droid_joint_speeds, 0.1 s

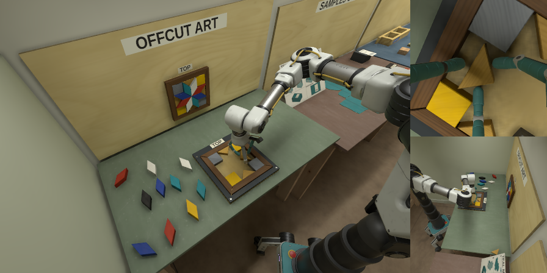R joints 75 62 -97 122 77 -90 17, 419 -317 31, -17 -17 -97, 68 69 -24, 42, tips 0 -27 199, 24 14 200, -24 13 199. Torso joints 432. Base. Camera 453 277 788, 17 -66 -73, -98 -20 -5

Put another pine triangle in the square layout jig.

[0.09, -0.11, -0.15, -0.10, 0.14, -0.24, 0.02, 0.76, 0.000, 0.000, 0.000, 0.000, 0.000, 0.000, 0.000, 0.000, 0.000, -0.007, 0.000, 0.000, 0.00]
